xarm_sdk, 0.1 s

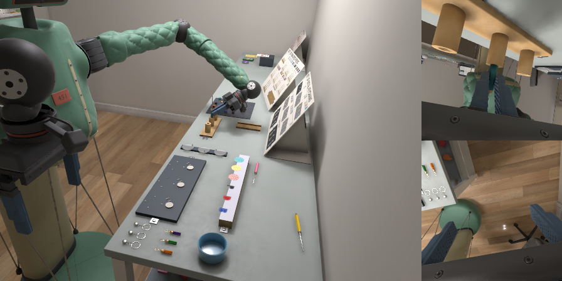R 508 -538 1191, 0 0 -100, 0 -100 0, 110. L 570 452 940, -76 -42 -50, 48 -87 0, 10. Base. Camera 834 -859 1526, -18 86 -48, 97 23 4
right.set_servo_cartesian([508.0, -538.2, 1191.3, -179.9, 0.1, 0.0])
right.set_gripper_position(850)
left.set_servo_cartesian([570.2, 452.2, 940.4, -179.5, 60.3, 29.4])
left.set_gripper_position(78)
base.move(0.0, 0.0, 0.0)

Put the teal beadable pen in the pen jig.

right.set_servo_cartesian([507.8, -538.4, 1191.3, -179.9, 0.1, 0.0])
left.set_servo_cartesian([570.1, 451.8, 940.0, -179.5, 60.0, 29.4])
left.set_gripper_position(46)
